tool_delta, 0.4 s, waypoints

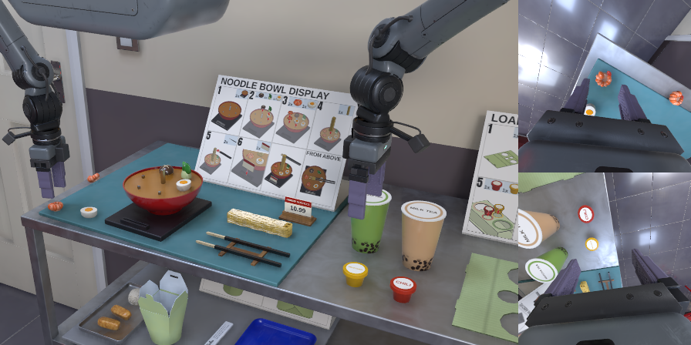R 199 478 962, 0 100 0, -46 0 -89, 94. L -501 627 1316, 0 100 0, 14 0 99, 53. Base. Camera 1556, 0 40 91, 100 -1 0

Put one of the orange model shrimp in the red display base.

R500500500 L500497542500500500500 B500500500
